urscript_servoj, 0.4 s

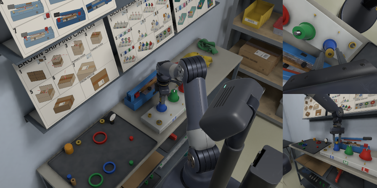R joints 33 40 83 0 57 100, 462 -256 964, 0 0 -100, -74 68 0, 39. Torso joints 541. Base. Camera -157 665 2114, 45 -54 -71, -77 -64 0
servoj([0.5681, 0.6961, 1.4466, 0.0004, 1.0031, 1.7437])
rq_move(164)
set_torso([0.541])
set_base([0.000, 0.000, 0.0000])

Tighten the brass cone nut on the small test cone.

servoj([0.5672, 0.6955, 1.4480, -0.0038, 1.0026, 0.8513])
set_base([0.000, 0.000, 0.0003])
